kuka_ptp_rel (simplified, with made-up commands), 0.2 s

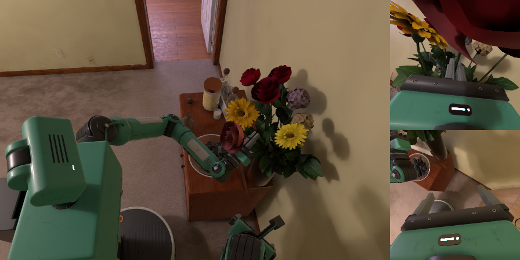R joints 128 45 -111 116 -78 58 -151, 567 -125 1271, 38 33 -86, 65 -76 0, 110. L joints 45 30 -57 107 -57 -92 89, 679 243 1214, 76 56 34, 49 -83 27, 4. Torso joints 740. Camera 360 -238 2021, 8 55 -83, 99 -11 2

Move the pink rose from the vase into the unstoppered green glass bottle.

R: PTP_REL {A1 0.03, A2 -0.03, A3 0.01, A4 0.03, A5 -0.01, A6 0.01, A7 0.06}
L: PTP_REL {A1 0.12, A2 -1.13, A3 -0.40, A4 -0.18, A5 -2.22, A6 -1.81, A7 -0.89}
L: GRIP(5.6)
